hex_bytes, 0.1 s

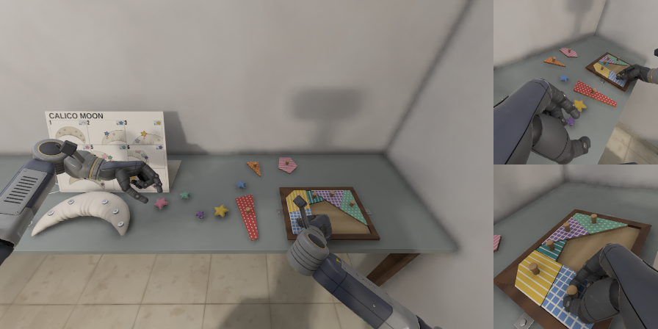R 187 569 376, -23 73 65, 95 3 30, 4, tips 15 32 124, 16 59 126, 6 44 72, -10 40 64, -21 39 58. L -261 428 364, 62 63 -47, -60 0 -80, 17, tips 15 -24 124, 15 -69 125, 6 -44 74, -10 -40 66, -22 -39 59. Base. Head 0 41. Camera 1359, 0 66 75, 100 0 0

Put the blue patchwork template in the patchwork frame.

800800800800800800FC57F97F4804800800800800800800800800800800800800800800800800800800D38800800800800800800800800800800800800800800800800800800800800
